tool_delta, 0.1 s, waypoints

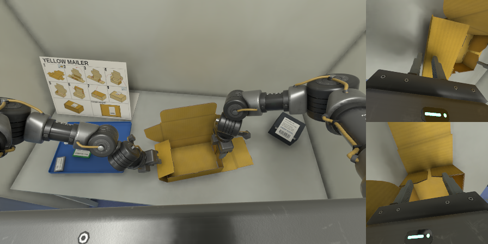R 160 738 324, 0 100 2, 18 2 -98, 74. L -115 730 252, 34 92 21, 92 -37 12, 25. Base. Camera 826, 0 85 53, 100 0 0

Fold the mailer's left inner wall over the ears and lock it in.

R502505517499500500501 L502531510502504502511 B500500500
